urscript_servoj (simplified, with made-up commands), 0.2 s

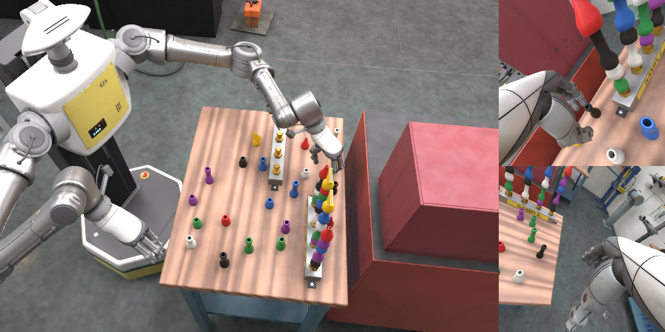R joints 51 79 -16 122 -104 94 -132, 511 -299 263, 0 0 -100, 100 0 0, 104, tips 9 -10 133, 25 112 135, 7 113 135, -11 113 131. L joints 65 46 -51 82 54 -70 38, 816 235 126, -1 0 -100, -99 14 1, 40, tips 14 -25 133, 25 -81 135, 6 -81 134, -11 -43 70. Torso joints 658. Base. Camera 943 -506 1196, -26 48 -83, 88 48 0
right: servoj([0.8824, 1.3756, -0.2790, 2.1243, -1.8160, 1.6450, -2.3017])
right: rq_move(0)
right: set_thumb([0.009, -0.010, 0.133])
right: set_index([0.025, 0.112, 0.135])
right: set_middle([0.007, 0.113, 0.135])
right: set_ring([-0.011, 0.113, 0.131])
left: servoj([1.1382, 0.7962, -0.8899, 1.4316, 0.9437, -1.2237, 0.6711])
left: rq_move(157)
left: set_thumb([0.014, -0.025, 0.133])
left: set_index([0.025, -0.081, 0.135])
left: set_middle([0.006, -0.081, 0.134])
left: set_ring([-0.011, -0.043, 0.070])
set_torso([0.658])
set_base([0.000, 0.000, 0.0000])

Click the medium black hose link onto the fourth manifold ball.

right: servoj([0.8810, 1.3762, -0.2779, 2.1245, -1.8149, 1.6439, -2.3015])
left: servoj([1.1779, 0.7135, -0.9353, 1.2209, 0.9720, -1.1072, 0.5581])
left: rq_move(167)
left: set_thumb([0.014, -0.031, 0.133])
left: set_index([0.025, -0.077, 0.135])
left: set_middle([0.006, -0.078, 0.134])
left: set_ring([-0.011, -0.044, 0.072])
set_base([0.000, 0.000, -0.0005])
